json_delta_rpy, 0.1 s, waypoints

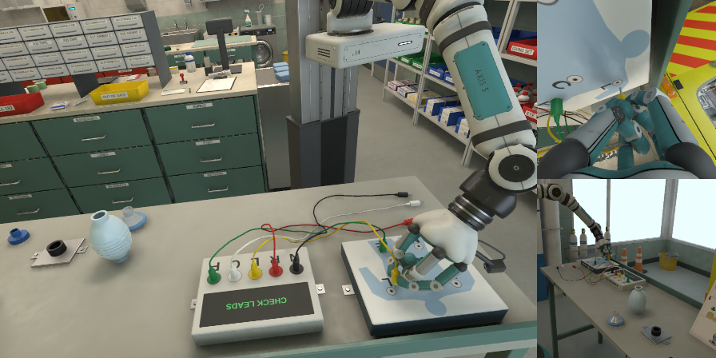R 689 -320 921, -11 -63 -77, 1 -77 64, 23, tips 0 32 91, 5 2 139, -3 -11 125, 8 -14 107, -18 -6 145. Base. Camera 933 -630 1381, -79 27 -54, 38 92 -10

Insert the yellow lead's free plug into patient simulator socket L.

{"arm": {"position": {"x": -0.3, "y": -1.3, "z": -5.1}, "rotation": {"roll": 1.0, "pitch": 2.5, "yaw": -1.9}, "grip": 0.18, "thumb": {"thumb_x": 0.0, "thumb_y": -4.0, "thumb_z": 8.9}, "index": {"index_x": -14.3, "index_y": 1.8, "index_z": -10.8}, "middle": {"middle_x": -7.4, "middle_y": -3.8, "middle_z": -10.2}, "ring": {"ring_x": 4.4, "ring_y": -3.3, "ring_z": -13.7}, "little": {"little_x": 14.1, "little_y": 3.7, "little_z": -7.7}}, "base": {"forward": -0.1, "left": -0.3, "turn_left": 0.0}}
